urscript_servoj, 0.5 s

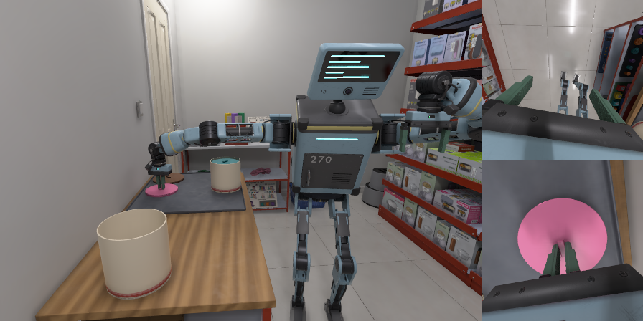R joints 130 65 111 48 62 70 71, 113 -856 28, -2 -1 -100, 3 -100 1, 11. L joints 133 46 -69 111 113 -115 72, 415 219 323, 0 0 -100, 0 -100 0, 110. Torso joints 400. Base. Camera 1338 -254 516, -96 -14 -26, -14 99 -1
servoj([2.2623, 1.1375, 1.9363, 0.8343, 1.0905, 1.2212, 1.2456]) # right
rq_move(230) # right
servoj([2.3149, 0.7978, -1.2010, 1.9308, 1.9791, -2.0107, 1.2649]) # left
rq_move(0) # left
set_torso([0.400])
set_base([0.000, 0.000, 0.0000])

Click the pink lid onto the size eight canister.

servoj([2.4856, 1.0315, 1.6135, 0.9469, 1.1207, 1.3572, 1.2662]) # right
rq_move(255) # right
servoj([2.3127, 0.7993, -1.2017, 1.9317, 1.9779, -2.0094, 1.2636]) # left
